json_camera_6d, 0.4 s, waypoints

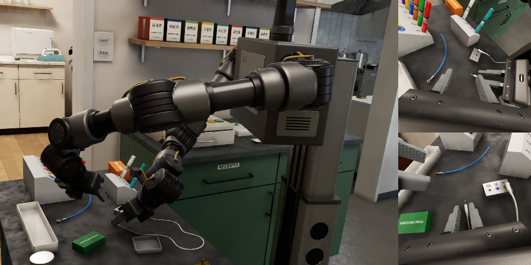R -234 253 1176, -70 53 48, 45 -20 87, 21. L -300 176 1138, 13 52 84, 96 14 -24, 56. Base. Camera 1388, 9 -96 -25
{"right": {"position": [-0.234, 0.253, 1.176], "rotation": [-0.557, -0.824, 0.105, 0.453, -0.196, 0.870], "gripper": 0.021}, "left": {"position": [-0.300, 0.176, 1.138], "rotation": [0.244, -0.840, 0.485, 0.961, 0.142, -0.236], "gripper": 0.056}, "base": [0.000, 0.000, 0.000]}

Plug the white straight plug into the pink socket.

{"right": {"position": [-0.237, 0.264, 1.181], "rotation": [-0.556, -0.824, 0.110, 0.456, -0.193, 0.869], "gripper": 0.018}, "left": {"position": [-0.301, 0.176, 1.138], "rotation": [0.244, -0.840, 0.485, 0.961, 0.143, -0.236], "gripper": 0.056}, "base": [0.000, 0.000, 0.000]}
